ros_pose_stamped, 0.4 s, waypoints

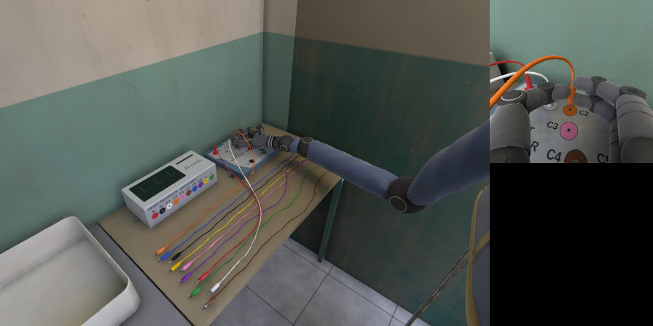R 1027 -429 78, 98 15 -14, 15 -99 0, 2, tips 0 -12 159, 15 11 160, -15 13 161. Base. Camera 309 452 778, 48 -64 -60, -81 -59 -2
pose: {position: {x: 1.0269, y: -0.4289, z: 0.0780}, orientation: {x: -0.752, y: -0.058, z: -0.654, w: 0.051}}
gripper: {position: 0.0020}
thumb: {thumb_x: 0.0000, thumb_y: -0.0124, thumb_z: 0.1586}
index: {index_x: 0.0152, index_y: 0.0108, index_z: 0.1595}
middle: {middle_x: -0.0152, middle_y: 0.0134, middle_z: 0.1606}
base: {forward: 0.0000, left: 0.0000, turn_left: 0.000}

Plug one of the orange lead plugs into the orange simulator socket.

pose: {position: {x: 1.0279, y: -0.4279, z: 0.0690}, orientation: {x: -0.750, y: -0.062, z: -0.657, w: 0.046}}
gripper: {position: 0.0000}
thumb: {thumb_x: 0.0000, thumb_y: 0.0017, thumb_z: 0.1495}
index: {index_x: 0.0152, index_y: 0.0007, index_z: 0.1539}
middle: {middle_x: -0.0152, middle_y: 0.0007, middle_z: 0.1538}
base: {forward: -0.0001, left: 0.0002, turn_left: 0.000}
